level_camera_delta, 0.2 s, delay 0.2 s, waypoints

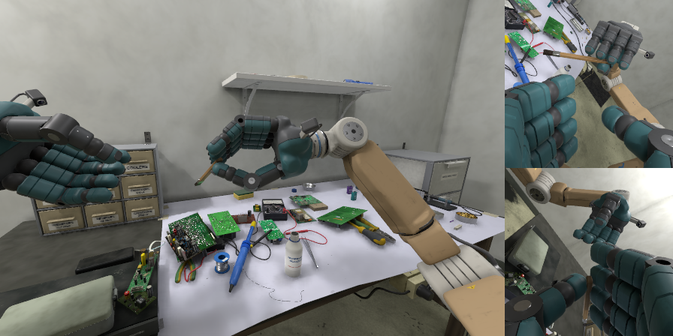R -57 79 399, -97 15 -20, -23 -86 46, 2, tips 0 -15 181, 43 12 183, 14 12 183, -14 12 183, -43 12 183. L -251 74 340, 91 32 26, 41 -71 -57, 30, tips 0 30 180, 43 -26 183, 14 -26 183, -14 -26 183, -43 -26 183. Head -22 13. Camera 406, 0 23 97, 100 0 0

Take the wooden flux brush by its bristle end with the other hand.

R473497463528500520498t500508498i500497499m500497499r500497499l500497499 L495486497482498489499t500500500i500500500m500500500r500500500l500500500 E499502
